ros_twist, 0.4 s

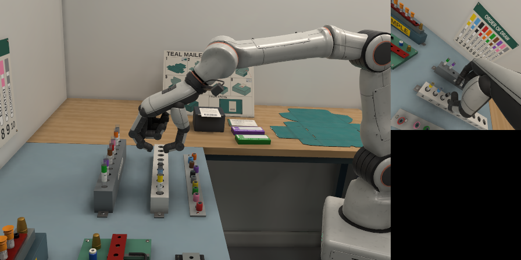R 636 334 125, 6 1 -100, 92 38 6, 11, tips 24 44 155, 25 90 156, 9 61 104, -14 55 91, -31 56 83. Camera 268 1184 514, 29 -90 -33, -95 -32 6

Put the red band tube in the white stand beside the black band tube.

twist: {linear: {x: 0.215, y: -0.015, z: 0.029}, angular: {x: 0.01, y: 0.01, z: 0.02}}
gripper: {position: 0.010}
thumb: {thumb_x: 0.000, thumb_y: 0.000, thumb_z: 0.000}
index: {index_x: 0.000, index_y: 0.000, index_z: 0.000}
middle: {middle_x: 0.000, middle_y: 0.000, middle_z: 0.000}
ring: {ring_x: 0.001, ring_y: 0.003, ring_z: 0.005}
little: {little_x: 0.002, little_y: -0.003, little_z: 0.001}
